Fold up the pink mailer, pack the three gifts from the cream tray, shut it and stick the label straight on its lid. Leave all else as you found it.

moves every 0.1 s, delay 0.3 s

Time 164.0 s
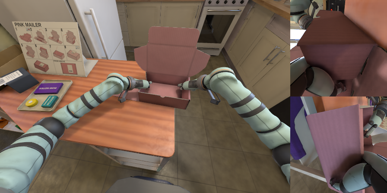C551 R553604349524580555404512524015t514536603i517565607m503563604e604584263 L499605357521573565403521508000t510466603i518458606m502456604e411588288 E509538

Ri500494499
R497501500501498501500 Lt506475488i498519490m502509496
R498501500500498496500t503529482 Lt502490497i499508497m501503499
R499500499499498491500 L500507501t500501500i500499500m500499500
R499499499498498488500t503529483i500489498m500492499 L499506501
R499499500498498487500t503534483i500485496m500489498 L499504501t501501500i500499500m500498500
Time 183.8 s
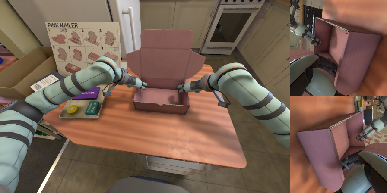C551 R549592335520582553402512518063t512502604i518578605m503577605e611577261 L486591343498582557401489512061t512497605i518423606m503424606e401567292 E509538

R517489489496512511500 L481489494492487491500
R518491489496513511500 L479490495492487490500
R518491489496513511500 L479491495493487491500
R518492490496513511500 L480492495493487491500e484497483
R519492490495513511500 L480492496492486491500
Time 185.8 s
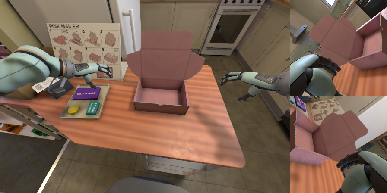C551 R576571315493596528441473576066t512500604i518579605m503579605e631565230 L455571332515596525423527443066t512500605i517421606m503422606e373544263 E509538

hold
L500498499
R500494499e503485498 L500493498
R499484498e507461492 L499485498501499500500e501483499
R499476497501500500500e506449490 L499477497e501474497
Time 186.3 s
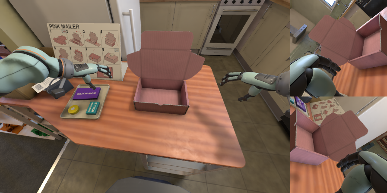C551 R576571315493596528441473576066t512500604i518579605m503579605e631566231 L454571331515596525423527443066t512500605i517421606m503422606e372544263 E509538

R500473497e503450491 L499473497e502475499
R501476498e500460495 L499476498e503479500
R501481500e499469497 L500480500e503483501
R500484501e498474499 L500484501e503486501
R500488501e498477499 L500489501e503487501
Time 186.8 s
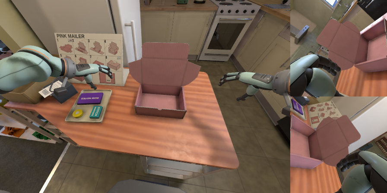C548 R577570320493595529442472576066t512500604i518579605m503579605e634552232 L455570337514596526423527442066t512500605i517421606m503422606e374542267 E509538

R500495500499500500500e498484499 L500495500499500500500e502492501
R500500499e499494501 L500499499
hold
hold
hold
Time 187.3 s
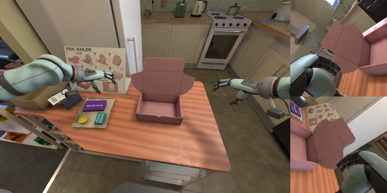C546 R578576326493596528442473577066t512500604i518579605m503579605e634552235 L456575342515596524423527442066t512500605i517421606m503422606e375546272 E509538

hold
Lt500503499i500496498m500498499
Lt500513497i500485494m500490497
Lt499523492i500475489m500481494
Lt499525488i500474487m500474489
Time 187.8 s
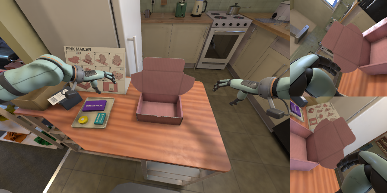C546 R578575326493596528442473577066t512500604i518579605m503579605e634551235 L456575342515596524423526442067t512501605i517421605m503421605e375546272 E509538

L500499499t500520487i500482489
Lt500510491m501486491
Lt501505495m501493495
Lt501502497
L499499500t501499501i500503502m500502502
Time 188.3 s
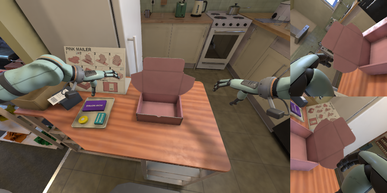C546 R578576326493596528442473577066t512500604i518579605m503579605e634551235 L456575342515596524423526442080t512528593i517392591m503395595e375546272 E509538

L491508504498494500500t500493506i500508507m500509507
L481519508496486501500t500489509i500512509m500512509
L476524510495483501500t500489508i500512509m500512509
L476525511495483501500i500507504m500507505
L476525511495483501500t500496502i500506504m500505503
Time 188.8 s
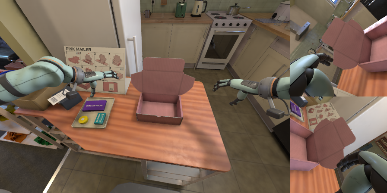C546 R578576326493596528442473577066t512500604i518579605m503579605e634551235 L452580344512597523429524434080t513525595i517397596m504397597e375546271 E509538

L476525511495483501500t500496502i500504503m500504502
L477524511495483501500t500496502i500502501m500502501
L477524511494483500500t500493502i500511504m500506502
L476524511495482501500t500502498i500502500m500501500
L477525511495482501500t499500500
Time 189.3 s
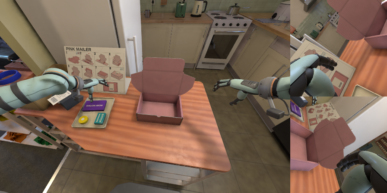C546 R578575326493596528442473577066t512500604i518579605m503579605e634551235 L438595351505599515454515412080t513516601i517406602m504407603e374550270 E509538

L477524511495483501500t500501500m500498499
L477524511495483501500
L476524511495483501500
L477522511495484501500
L486514507497490501500
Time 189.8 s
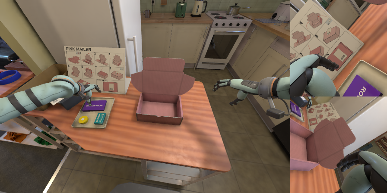C546 R578575326493596528442473577066t512500604i518579605m503579605e634551235 L426608357501600506483506402080t513514601i517412604m504408603e376556272 E509538

hold
hold
L500498498
L499500498
L498512498500499500500
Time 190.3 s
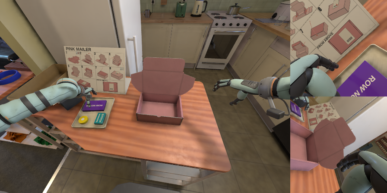C546 R578575326493596528442473577066t512500604i518579605m503579605e634551235 L419616360499600500501500400080t513514601i517411604m504407603e379562275 E509538

L497524497
L498527498
L498523498
L500512498
hold
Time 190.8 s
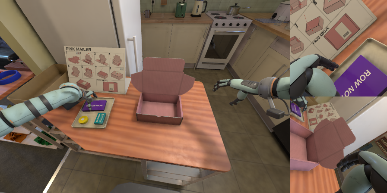C546 R578575326493596528442473577066t512500604i518579605m503579605e634551235 L417625360499600500502500400080t513514601i517411604m504407603e379566274 E509538

L500499499i501496498
hold
Li501495497
Li500494497
L500499500i500496497
Li500498499m499499501
L501499500
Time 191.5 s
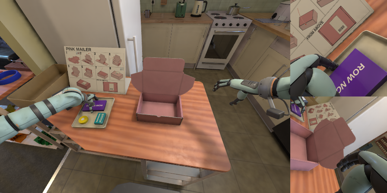C546 R578575326493596528442473577066t512500604i518579605m503579605e634551235 L417629360499600500502500400080t513514601i518410604m504407603e380568274 E509538

hold
hold
Lt500499501i500503501m500503501
Lt500496502i500506501m500506501
Li500506501
Lt500495502i500503500m501506501
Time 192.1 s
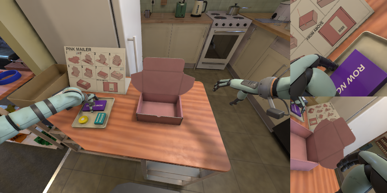C546 R578575326493596528442473577066t512500604i518579605m503579605e634551235 L418628360499600500502500400080t513514601i518410604m503407604e380569275 E509538

Lt500501500i500498499
Li500495499
Lm500506501
Lt500499500
hold
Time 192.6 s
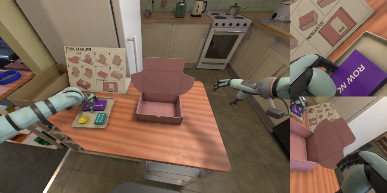C546 R578575326493596528442473577066t512500604i518579605m503579605e634551235 L418628360499600500502500400080t513513602i517417606m504411605e380568275 E509538

Lm500506500
Lm500506501
Lm500506501
Lm500507501
Lm500506500
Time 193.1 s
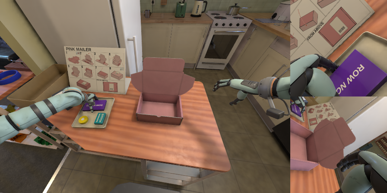C546 R578575326493596528442473577066t512500604i518579605m503579605e634551235 L418628360499600501502501400080t513512602i517414605m503415605e380568274 E509538

Lm500506500
Lm500506501
Lm500506501
hold
L499501498
Lm500505500
Lm500505500
Lm500505500
Lm500506501
Lt500498501i501500500m500501501
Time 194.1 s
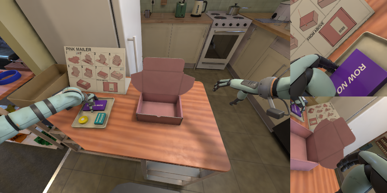C546 R578575326493596528442473577066t512500604i518579605m503579605e634551235 L417628360499600501502501400080t513512602i517414605m504421605e380568274 E509538

Lt500491502i500504501m500503500
Lt500485504i500508502m500506500
Lt500484503i500508502m500507500
Lt500484503i500507501m500512499
L500500499t500482504i500510501m500512500
L500492499
L502481499i500507500
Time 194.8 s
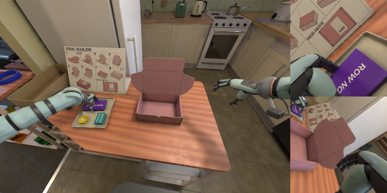C546 R578575326493596528442473577066t512500604i518579605m503579605e634551235 L417628360499600500502500400077t513509603i518418607m503421605e380568275 E509538

L507468498
L511461497
L509472497
L504488499
hold
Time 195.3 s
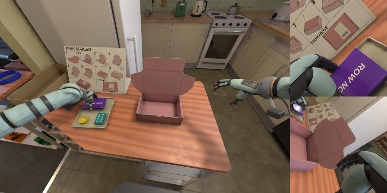C546 R578575326493596528442473577066t512500604i518579605m503579605e634551235 L419621360499600500502500400076t513509604i518421606m503421605e379564274 E509538

hold
L521492497
L542486494500502500500
L550484493500503500500
L550484493500503500500
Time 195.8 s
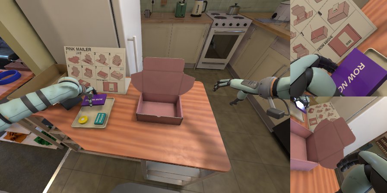C546 R578575326493596528442473577066t512500604i518579605m503579605e634551235 L421614359499600500502500400076t513509604i518421606m503421605e379561275 E509538

L549484494
L549486494500502500500
L549487493500503499500
L550488493500503499500
L550491493500503500500
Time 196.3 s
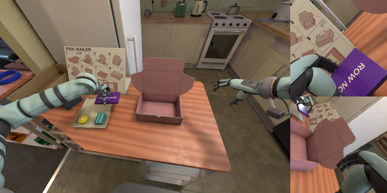C546 R578575326493596528442473577066t512500604i518579605m503579605e634551235 L449606357499600500498500400076t513509604i518421606m503421605e391566289 E509538

L550493493500503500500
L550494494500503499500
L550495494500503499500
L549497493500502500500
L550498493500502500500
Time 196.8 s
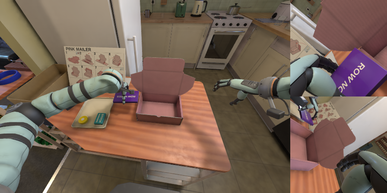C546 R578575325493596528442473577066t512500604i518579605m503579605e634551235 L477602353499600500493500400076t513509604i518421606m503421605e409569302 E509538

L550498493501503499500
L548500493501503499500t499483503i500507501
L541506494500502500500
L532515495500502500500
L520528497
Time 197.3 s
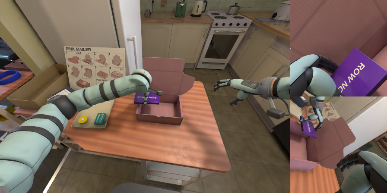C546 R578575325493596528442473577066t512500604i518579605m503579605e634550235 L503601350499600500488500401076t513509604i518421606m503421605e428570308 E509538

L509538498
L502542499
L498540499e500516493
L497530499
L498519499
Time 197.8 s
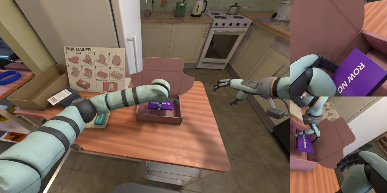C546 R578576325493596528442473577066t512500604i518579605m503579605e633550235 L519614349499600500486499401075t513509604i518421606m503421605e443575307 E509538

L499509499
hold
L498500499500500499500
hold
L498501500500500500500t499488503i500505501m501509500
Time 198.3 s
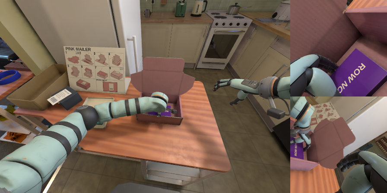C546 R578575325493596528442473577066t512500604i518579605m503579605e634550235 L519628349499600500486500401075t513509604i518421606m503421605e443581305 E509538

Lt500496501i500502500m500503500
Lt500499500i500499500m500499500
Lt501500500i500498500m500498500
L498500499t500501500i500497500m500497500
Lt500501500i500497500m500497501
Lt500504498i500494498m500492500
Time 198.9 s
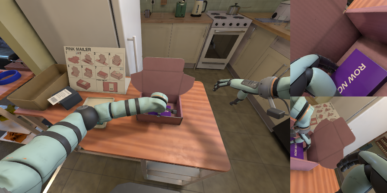C546 R578575326493596528442473577066t512500604i518579605m503579605e634551235 L519628349499600501486500401077t513511603i518421606m503422605e443581305 E509538

Lt500503499i500492498m500487500
Lt500501500m500487499
Lt500498501i500494498m500490499
L498496500m500495499
L499481499i500498499
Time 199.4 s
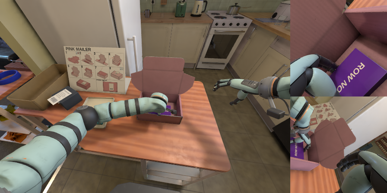C546 R578575325493596528442473577066t512500604i518579605m503579605e634551235 L519628349499600501486501401080t513515602i518413605m503411605e443581305 E509538

L499465499m500503500
L499458499i500501500m500505500
L499456499e501479509
L499457499e501478509
L499461499m500501501
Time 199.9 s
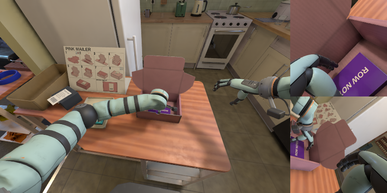C546 R578575325493596528442473577066t512500604i518579605m503579605e634550235 L519619349500600500486500401080t513512603i518410604m503406604e442577307 E509538

L499476499
L499491499
hold
hold
hold
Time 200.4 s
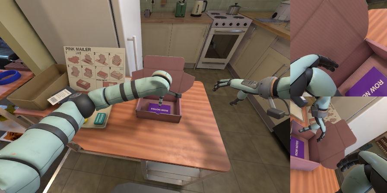C546 R578575325493596528442473577066t512500604i518579605m503579605e634550235 L519601349499600500486500401080t513512603i518410604m503409605e443569310 E509538

hold
L498498499
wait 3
L477499496500499500500t500495501i500503501m500506500
L456499493500498500500
L448499491500498500500m500505500
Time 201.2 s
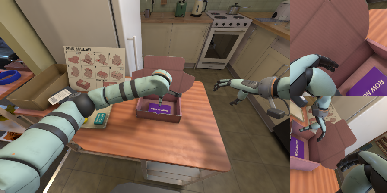C546 R578575325493596528442473577066t512500604i518579605m503579605e634550235 L519601349499600500486500401080t513512603i518410604m503409605e443569310 E509538

L448499491499498500500t500497501i500502501m500502500
L449499492499498500500i500503501
L450500491499498501500
L450502491500497501500
L450504492
